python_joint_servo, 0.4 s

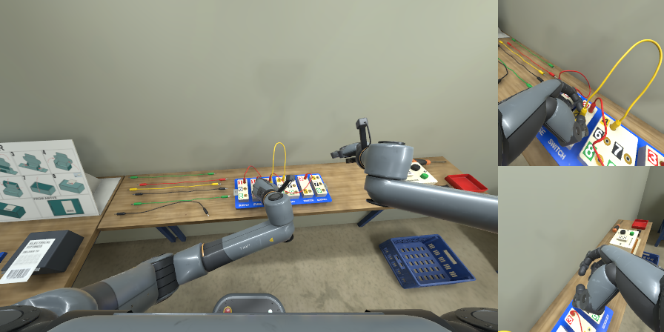R joints 18 102 -39 140 27 -58 161, 542 -304 234, 59 40 -70, 42 -89 -16, 7, tips 17 29 108, 25 63 109, 6 44 75, -13 40 66. L joints 23 6 -64 92 -28 -86 147, 528 -89 62, 55 -45 -70, -53 -84 12, 0, tips 18 -36 108, 25 -56 109, 6 -45 63, -14 -44 56. Torso joints 721. Base. Head 0 48. Camera 128 0 624, 67 0 -74, 0 -100 0
right.servo_j([0.318, 1.784, -0.682, 2.436, 0.469, -1.014, 2.813])
right.gripper.move(0.007)
right.move_thumb(0.017, 0.029, 0.108)
right.move_index(0.025, 0.063, 0.109)
right.move_middle(0.006, 0.044, 0.075)
right.move_ring(-0.013, 0.040, 0.066)
left.servo_j([0.396, 0.109, -1.119, 1.605, -0.481, -1.509, 2.558])
left.gripper.move(0.000)
left.move_thumb(0.018, -0.036, 0.108)
left.move_index(0.025, -0.056, 0.109)
left.move_middle(0.006, -0.045, 0.063)
left.move_ring(-0.014, -0.044, 0.056)
torso.move(0.721)
base.move(0.000, 0.000, 0.000)
head.move(-0.001, 0.836)

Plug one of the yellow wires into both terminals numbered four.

right.servo_j([0.319, 1.783, -0.682, 2.436, 0.470, -1.015, 2.812])
right.move_index(0.025, 0.062, 0.109)
left.servo_j([0.396, 0.108, -1.117, 1.607, -0.479, -1.512, 2.553])
left.move_thumb(0.021, -0.053, 0.098)
left.move_index(0.024, -0.041, 0.099)
